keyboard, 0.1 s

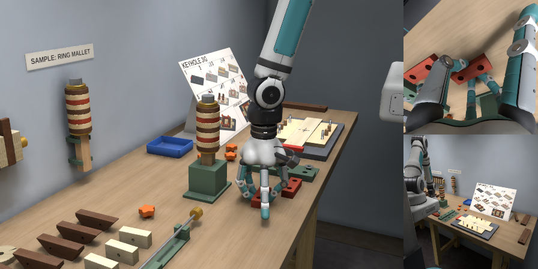R 138 453 888, 0 100 0, -93 0 36, 27, tips 0 -21 146, 108 -35 134, 11 19 146, -11 18 146, -108 -35 134. Base. Camera 1309, 0 32 95, 100 1 0

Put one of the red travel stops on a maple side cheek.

> d2 r4 w3 x18 index -2 1 1 ring 0 -1 0 little 2 1 1
